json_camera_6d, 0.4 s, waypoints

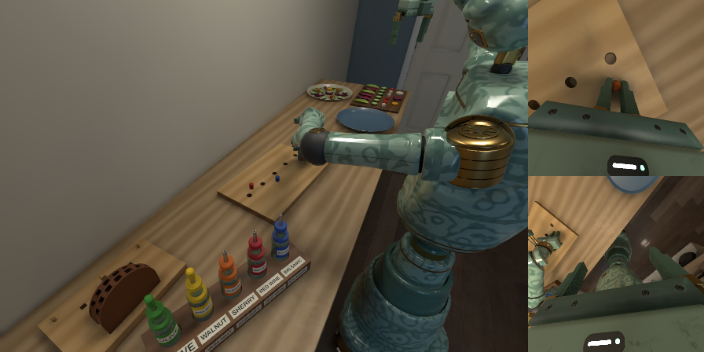R 500 -477 914, 2 79 61, 93 -23 27, 110. L 162 -81 1101, -4 57 82, 98 -13 14, 15. Base. Camera 653, -2 -79 -61
{"right": {"position": [0.500, -0.477, 0.914], "rotation": [-0.355, -0.564, 0.745, 0.934, -0.232, 0.270], "gripper": 0.110}, "left": {"position": [0.162, -0.081, 1.101], "rotation": [-0.189, -0.815, 0.549, 0.981, -0.131, 0.142], "gripper": 0.015}, "base": [0.000, 0.000, 0.000]}

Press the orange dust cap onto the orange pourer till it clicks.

{"right": {"position": [0.501, -0.477, 0.914], "rotation": [-0.364, -0.555, 0.748, 0.931, -0.237, 0.277], "gripper": 0.110}, "left": {"position": [0.146, -0.084, 1.052], "rotation": [-0.189, -0.815, 0.548, 0.981, -0.132, 0.143], "gripper": 0.000}, "base": [0.000, -0.001, 0.000]}
